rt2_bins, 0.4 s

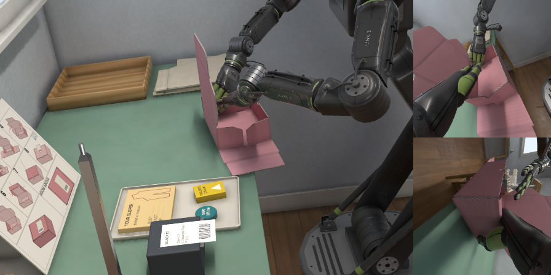R 474 -104 805, 68 9 -73, -13 99 1, 8, tips 12 39 123, 21 61 124, 4 64 125, -12 65 121, -27 67 109. L 390 135 858, 7 -15 -99, -35 92 -17, 29, tips 55 -104 74, 27 -144 97, 4 -153 102, -17 -145 98, -40 -123 85. Base. Camera 416 1632 1598, 5 -89 -46, -99 1 -14

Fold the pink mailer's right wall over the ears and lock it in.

0 128 128 128 128 128 128 150 129 106 130 129 140 130 128 136 128 128 135 128 128 135 128 128 128 128 128 128 128 177 128 128 128 128 128 128 128 128 128 128 128 128 128 128 128 128 128 128
